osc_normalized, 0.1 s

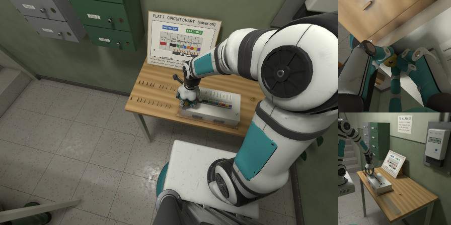R 412 197 89, 1 0 -100, 2 -100 0, 16, tips 0 -16 144, 9 6 140, 2 14 143, -9 16 146, -8 -18 142. Base. Camera 6 201 760, 43 10 -90, 23 -97 0

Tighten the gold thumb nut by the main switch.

[-0.007, 0.003, -0.001, -0.003, 0.000, -0.018, 0.95, 0.000, -0.063, 0.031, 0.056, 0.006, 0.031, 0.025, 0.069, 0.044, -0.062, 0.094, 0.056, -0.075, -0.069, 0.044, 0.000, 0.000, 0.000]
